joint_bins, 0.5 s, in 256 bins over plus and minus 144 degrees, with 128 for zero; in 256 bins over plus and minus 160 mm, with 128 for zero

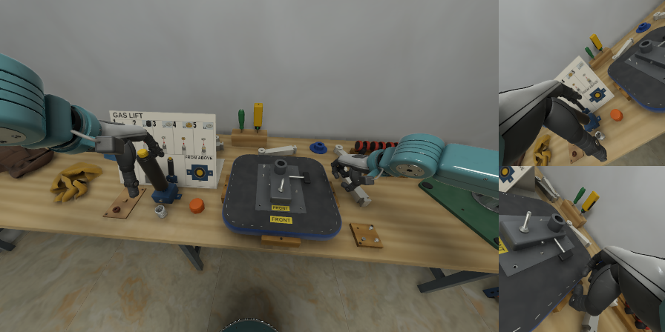R joints 99 68 -101 117 59 -52 47, 512 -286 930, 0 0 -100, 98 22 0, 10, tips 17 29 106, 18 65 108, 6 44 74. L joints 130 64 -99 139 77 -82 76, 416 225 1081, 0 0 -100, -100 0 0, 96, tips 15 12 123, 21 -106 124, 4 -106 125. Torso joints 278. Base. Camera 162 1 1337, 72 1 -69, 1 -100 0

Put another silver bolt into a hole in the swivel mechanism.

127 146 129 131 141 134 103 27 128 128 128 128 128 128 128 128 128 128 128 128 128 128 128 128 255 128 128 128 128 128 128 128 128 128 128 128 128 128
